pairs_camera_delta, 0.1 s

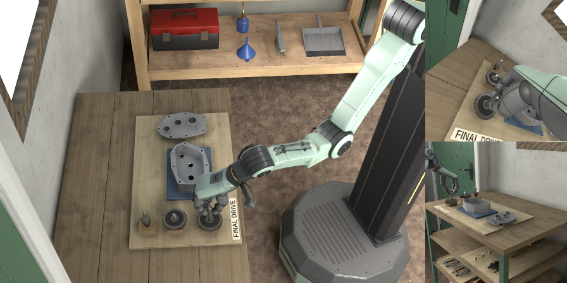R -6 202 1486, 0 64 77, -99 -9 7, 6, tips 19 44 148, 27 72 149, 5 65 149, -16 65 146. Camera 1371, 0 -64 -77

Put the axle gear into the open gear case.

position x=-1 y=-8 z=-9 grip=-6 thumb thumb_x=+2 thumb_y=+14 thumb_z=-5 index index_x=-1 index_y=-9 index_z=-3 middle middle_x=+0 middle_y=-4 middle_z=-2 ring ring_x=+0 ring_y=+0 ring_z=+0
